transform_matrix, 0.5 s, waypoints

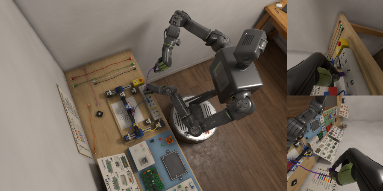R 506 -66 423, 74 20 -64, -25 97 1, 1, tips 16 36 124, 16 59 126, 7 45 65, -10 42 58, -21 41 53. L 553 -68 76, 61 17 -77, -42 90 -13, 0, tips 14 -42 124, 17 -51 126, 7 -45 63, -10 -43 56, -22 -42 51. Base. Camera 705 488 1424, -9 -37 -92, -99 17 3
right matrix: -0.620 -0.251 0.743 0.506 -0.156 0.968 0.197 -0.066 -0.769 0.007 -0.639 0.423; gripper: 0.001; thumb: 0.016 0.036 0.124; index: 0.016 0.059 0.126; middle: 0.007 0.045 0.065; ring: -0.010 0.042 0.058; little: -0.021 0.041 0.053
left matrix: -0.671 -0.422 0.610 0.553 -0.408 0.897 0.171 -0.068 -0.619 -0.134 -0.774 0.076; gripper: 0.000; thumb: 0.014 -0.042 0.124; index: 0.017 -0.051 0.126; middle: 0.007 -0.045 0.063; ring: -0.010 -0.043 0.056; little: -0.022 -0.042 0.051
base: 0.000 0.000 0.000

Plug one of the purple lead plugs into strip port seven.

right matrix: -0.621 -0.251 0.742 0.507 -0.157 0.968 0.197 -0.067 -0.768 0.006 -0.641 0.423; gripper: 0.000; thumb: 0.016 0.044 0.123; index: 0.017 0.051 0.124; little: -0.022 0.041 0.052
left matrix: -0.662 -0.442 0.605 0.551 -0.446 0.881 0.156 -0.069 -0.602 -0.166 -0.781 0.064; thumb: 0.016 -0.055 0.120; index: 0.019 -0.038 0.120; ring: -0.011 -0.043 0.056; little: -0.022 -0.041 0.051
